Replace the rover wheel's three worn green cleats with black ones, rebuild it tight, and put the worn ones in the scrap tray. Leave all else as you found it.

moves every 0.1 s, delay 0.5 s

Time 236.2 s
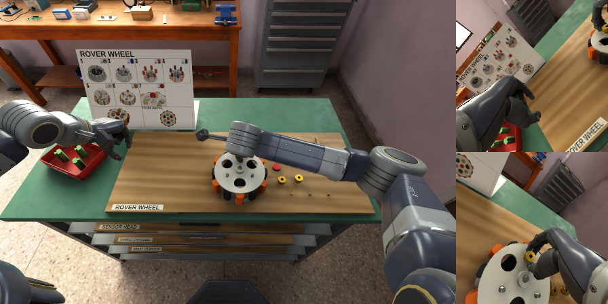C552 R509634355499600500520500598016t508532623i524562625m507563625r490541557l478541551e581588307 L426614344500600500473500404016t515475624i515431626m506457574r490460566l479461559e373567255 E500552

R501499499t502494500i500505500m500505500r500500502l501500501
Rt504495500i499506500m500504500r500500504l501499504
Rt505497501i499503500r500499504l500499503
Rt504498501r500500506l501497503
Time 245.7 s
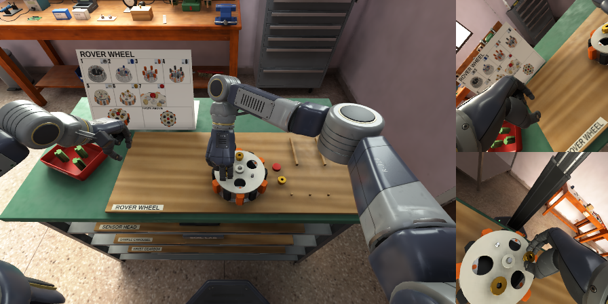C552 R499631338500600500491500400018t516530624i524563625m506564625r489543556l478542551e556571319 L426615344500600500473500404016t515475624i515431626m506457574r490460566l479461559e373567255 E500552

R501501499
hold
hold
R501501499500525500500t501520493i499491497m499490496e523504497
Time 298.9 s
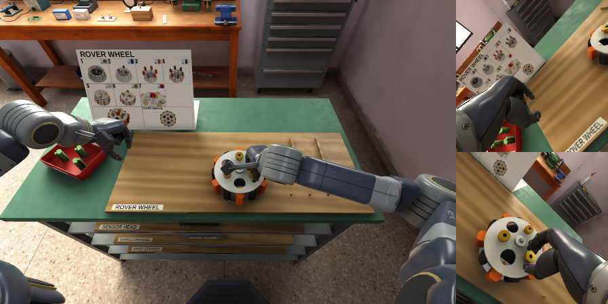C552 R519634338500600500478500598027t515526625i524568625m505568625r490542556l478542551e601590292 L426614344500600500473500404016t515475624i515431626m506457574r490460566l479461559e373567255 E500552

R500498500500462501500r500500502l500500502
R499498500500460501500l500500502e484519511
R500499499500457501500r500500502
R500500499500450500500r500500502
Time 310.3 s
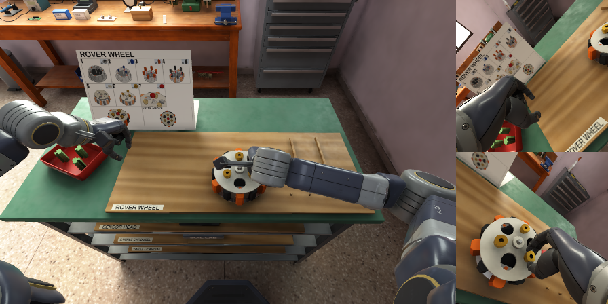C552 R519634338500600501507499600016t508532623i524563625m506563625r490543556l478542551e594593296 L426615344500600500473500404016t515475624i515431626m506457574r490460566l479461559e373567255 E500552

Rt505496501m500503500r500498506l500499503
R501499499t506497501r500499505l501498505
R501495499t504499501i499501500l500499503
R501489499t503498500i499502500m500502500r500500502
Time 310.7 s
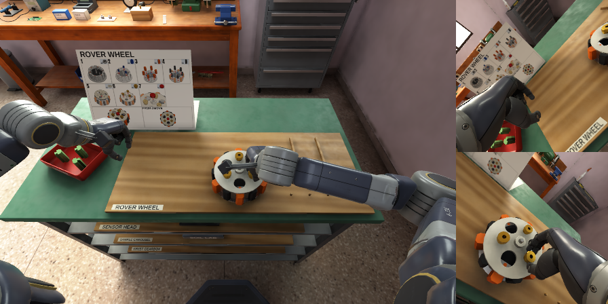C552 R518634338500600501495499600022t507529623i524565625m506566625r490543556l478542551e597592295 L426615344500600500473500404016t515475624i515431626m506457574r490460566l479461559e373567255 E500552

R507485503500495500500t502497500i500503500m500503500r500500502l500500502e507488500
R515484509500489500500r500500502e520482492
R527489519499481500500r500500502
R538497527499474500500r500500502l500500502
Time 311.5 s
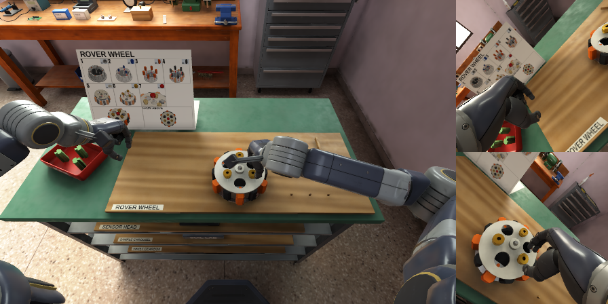C552 R521628340500600501487499599037t515521624i524573625m506573625r490541563l478540557e602587293 L426615344500600500473500404016t515475624i515431626m506457574r490460566l479461559e374567255 E500552

R510527506501493500500
R506517503500496500500
R503508501500498500500
R501503500l500499501
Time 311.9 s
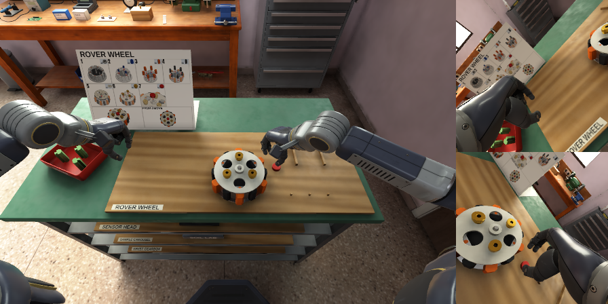C552 R537631352500600499450501587038t515520624i524573625m506573625r490541565l478540559e613580282 L426614344500600500473500404016t515475624i515431626m506457574r490460566l479461559e373567255 E500552

hold
hold
R500504499t500501500i500499500m500499500
R501510499t500505500i499498500l500500499
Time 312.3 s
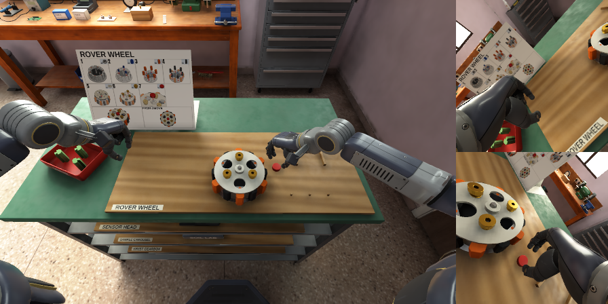C552 R542642355500600500440500580038t515520624i524573625m506573625r490540566l479540559e614583280 L426615344500600500473500404016t515475624i515431626m506457574r490460566l479461559e373567255 E500552

R501514499t500501500i499500500m500501500
R501515500m501500500
R501513500l501500500
R500509499t500504500i501496500m500496500
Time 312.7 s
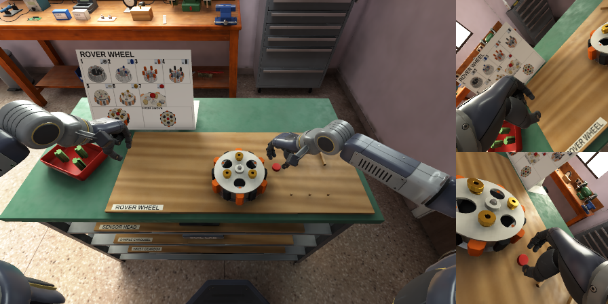C552 R543643356500600500439500579038t515520624i524573625m506573625r490540566l479539560e613584280 L426615344500600500473500404016t515475624i515431626m506457574r490460566l479461559e373567255 E500552

R500505499m500495500
R500502499t500505500i500495500
Rt500505500i500495500m500495500
Rt500505500i500495500m500495500
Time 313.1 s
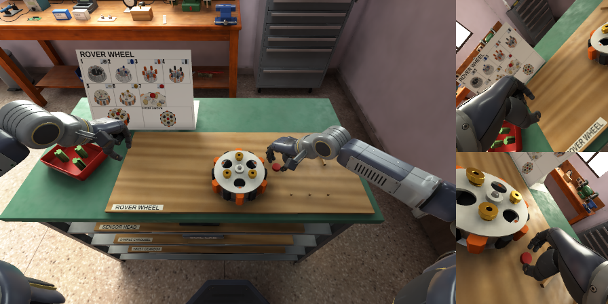C552 R543649356500600500439500579035t515522624i523572625m506573625r490540566l478539559e612587279 L426615344500600500473500404016t515475624i515431626m506457574r490460566l479461559e373567255 E500552

Rt500506500i500495500
Rt500502499i499500500m500495500
Rt500507498i499498499m500499499
Rt501515496i499494498m499496498r500500498l500501498
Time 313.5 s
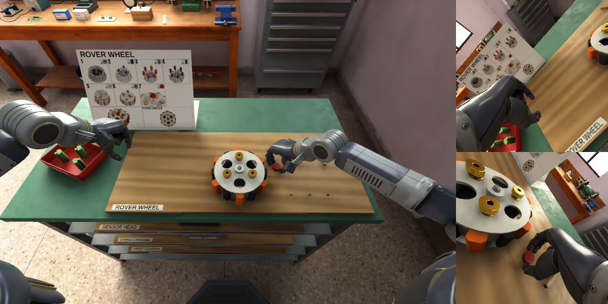C552 R543651356500600500439500579030t515524625i524569625m507569625r490540566l479539559e612588279 L426615344500600500473500404016t515475624i515431626m506457574r490460566l479461559e373567255 E500552

Rt502524494i499490498m499493497r500500497l500500497
Rt502525493i499490497m499491497
R500500499t502523493i499489497r500500497l501500498
R500495499m500490496r500500497l501501498
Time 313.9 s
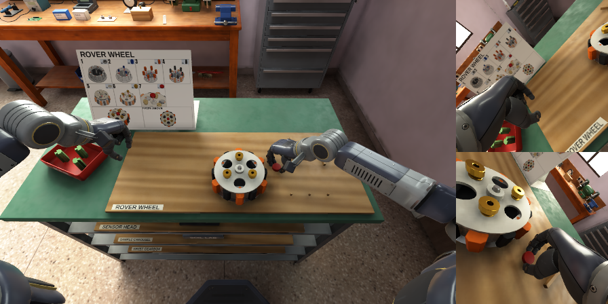C552 R543651356500600500439500579026t515524625i524565626m507564625r490540566l479539559e612588279 L426615345500600500473500404016t515475624i515431626m506457574r490460566l479461559e373567255 E500552

R500486499l501501498e504490502
R500470499r500500497l500500498e506483504
R500458498l500500498e507479504
R496456497e505479506
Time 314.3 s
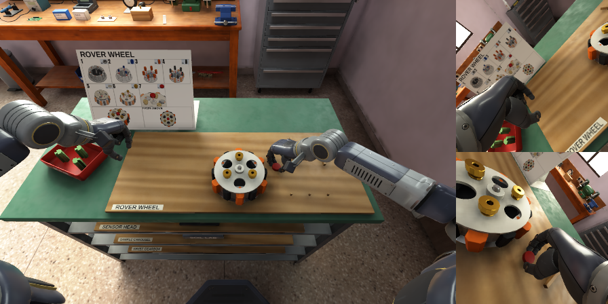C552 R543651356500600500439500579022t515527624i524564625m506564625r490540563l479539557e612588279 L426615345500600500473500404016t515475624i515431626m506457574r490460566l479461559e373567255 E500552

R488461495r500501498l500501498e501480510
R472474490
R458486485
R449495481r500501499l500501499
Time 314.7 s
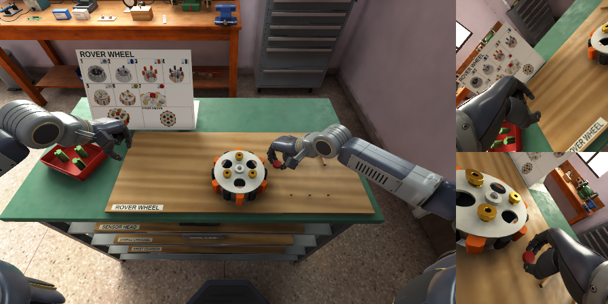C552 R543645356500600500439500579022t515527624i525564625m506564625r490540560l479540554e613584280 L426615344500600500473500404016t515475624i515431626m506457574r490460566l479461559e373567255 E500552

R446498480e475503530
R453499482e476502527
R463501486r500501499e477503522
R478504491
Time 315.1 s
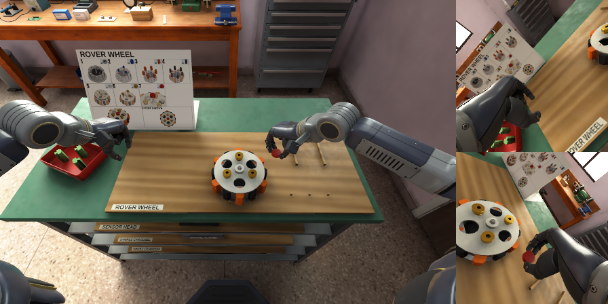C552 R536629354500600500439500579022t515527624i525564625m506564625r490541558l478540552e613576284 L426614344500600500473500404016t515475624i515431626m506457574r490460566l479461559e373567255 E500552

R491505495
R499504498
R501502499
R501501499
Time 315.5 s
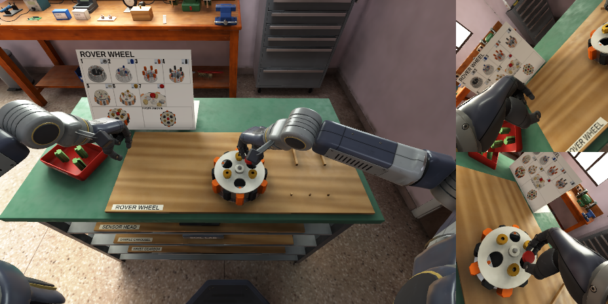C552 R515627346500600500439500579022t515527624i525564625m506564625r490541557l478541551e604577296 L426615344500600500473500404016t515475624i515431626m506457574r490460566l479461559e373567255 E500552

hold
Rt502521494i497488496r499501500
hold
hold
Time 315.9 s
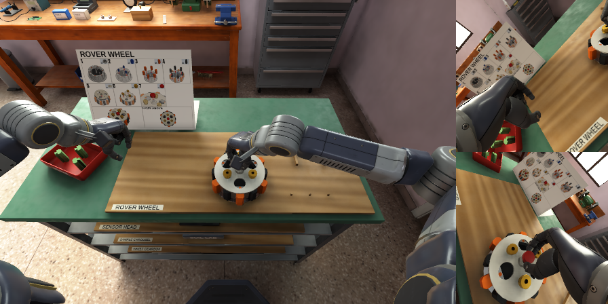C552 R508629344500600500439500579022t515527624i525564625m506564625r490542556l478541551e600579299 L426615344500600500473500404016t515475624i515431626m506457574r490460566l479461559e373567255 E500552

hold
R502499498
R504499498
hold
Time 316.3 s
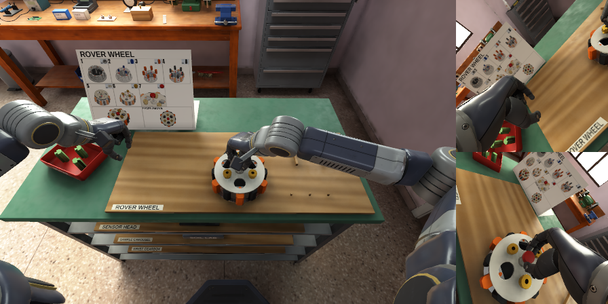C552 R508630344500600500439500579022t515527624i524564625m506564625r490542556l478541551e600579299 L426615344500600500473500404016t515475624i515431626m506457574r490460566l479461559e373567255 E500552

R502500498
hold
hold
hold
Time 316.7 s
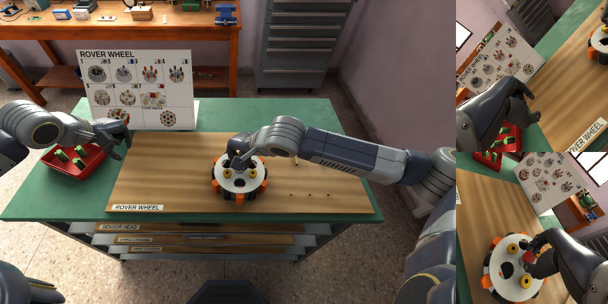C552 R508630344500600500439500579022t515527624i523564625m506564625r490543556l478541551e600579299 L426615344500600500473500404016t515475624i515431626m506457574r490460566l479461559e373567255 E500552

Rt503530489i498484494m500487494
R500501498t504532488i498483494m500486494
R500502498
R500503498m499486494
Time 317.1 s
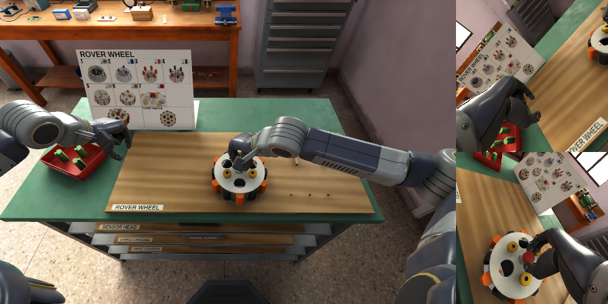C552 R509630344500600500439500579022t515527624i523564625m506564625r490543556l478541551e601579298 L426615344500600500473500404016t515475624i515431626m506457574r490460566l479461559e373567255 E500552

R500504498
R501505499
R501505499
R501506499
R501507500
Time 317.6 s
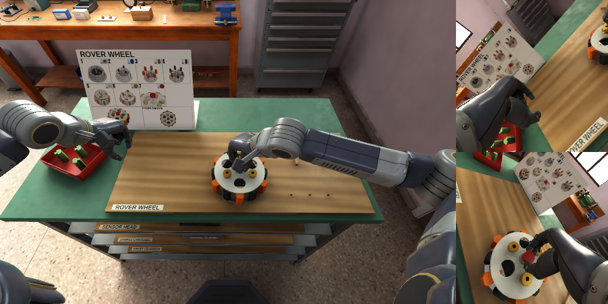C552 R509630343500600500439500579021t514527624i525564625m507564625r490543556l478541551e601580298 L426615344500600500473500404016t515475624i515431626m506457574r490460566l479461559e373567255 E500552

R502508500
R502509499
R502510499
R502511499t502533487m499489497
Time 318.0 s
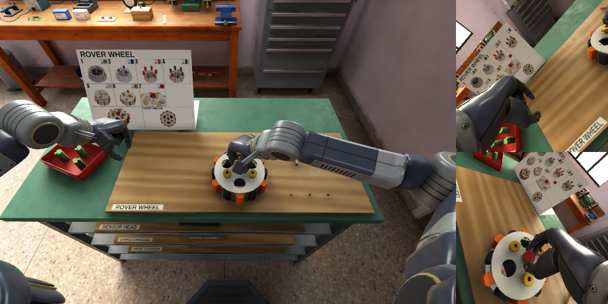C552 R509632343500600500439500579021t515527624i524563625m506563624r490543556l478541551e601581298 L426615344500600500473500404016t515475624i515431626m506457574r490460566l479461559e373567255 E500552

hold
Rt502534486i497487495m499488496
hold
hold
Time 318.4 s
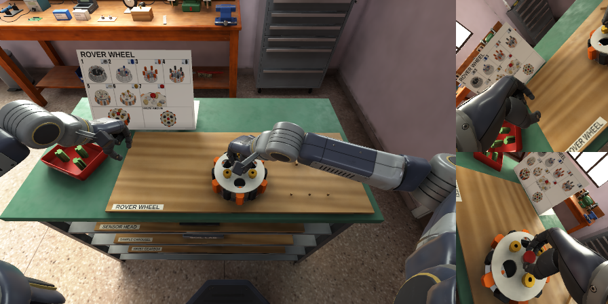C552 R509633344499600501439499579020t516527625i524562625m506562623r490543556l478541551e600582298 L426615345500600500473500404016t515475624i515431626m506457574r490460566l479461559e373567256 E500552

R503509499t503537484i498483494m500486495
R503510499t503538483
R503512499m500485495
R503513499
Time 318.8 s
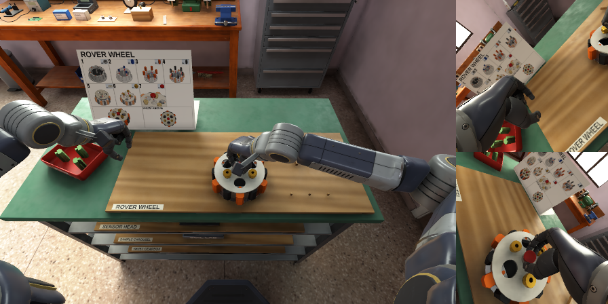C552 R509633344499600501439499579020t516527624i523563625m505562623r490543556l478541551e600582298 L426615345500600500473500404016t515475624i515431626m506457574r490460566l479461559e373567256 E500552

R503513499
hold
R501500500499500500500
R502500500
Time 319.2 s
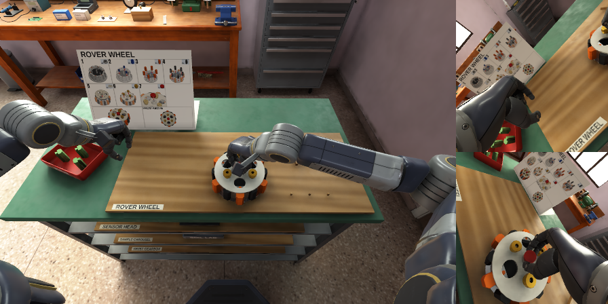C552 R508633344499600501439499579019t517528624i524562625m505562623r490543556l478541551e600583298 L426615345500600500473500404016t515475624i515431626m506457574r490460566l479461559e373567256 E500552

hold
Ri497483493m501483492
hold
hold
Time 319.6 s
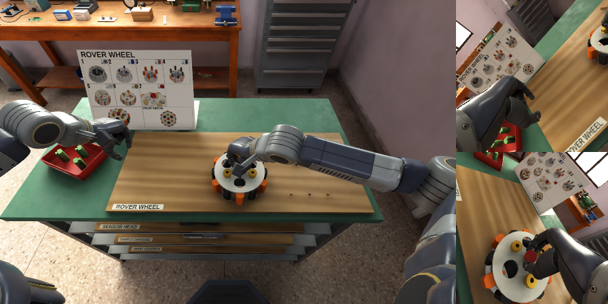C552 R508634344499600501439498579019t518528624i524562625m504562623r490543556l478541551e600583298 L426615345500600500473500404016t515475624i515431626m506457574r490460566l479461559e373567256 E500552

R501497498499500499500t502534486i498485494m501484492
R501495498t502529489i498487495m501486493
R501494498t501524492i498490497m500488495r500501499
R501495499t500515496i498493498m500492496l500501499
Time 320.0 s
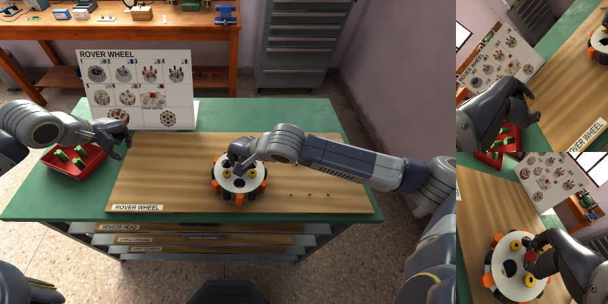C552 R509634344499600501439499579019t517529624i524562625m504563625r490543556l478541551e600583297 L426614344500600500473500404016t515475624i515431626m506457574r490460566l479461559e373567255 E500552

Rt501514496i499494498
hold
Rt501514497i499495499m500493497l501500500
Rt500513497
